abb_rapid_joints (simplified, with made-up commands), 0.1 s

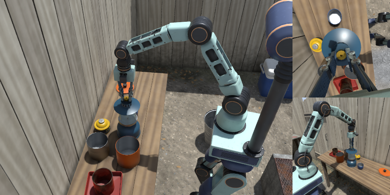R joints 9 29 13 90 -7 62 -95, 557 -1 280, 0 0 -100, -98 -18 0, 26. Torso joints 419. Base. Camera 147 981 1236, 22 -71 -67, -96 -29 -1
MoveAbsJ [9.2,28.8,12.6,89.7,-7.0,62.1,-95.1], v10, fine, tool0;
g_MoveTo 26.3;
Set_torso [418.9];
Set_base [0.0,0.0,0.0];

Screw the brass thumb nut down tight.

MoveAbsJ [5.0,28.5,7.1,89.7,-4.1,61.9,-70.6], v300, fine, tool0;
g_MoveTo 20.5;
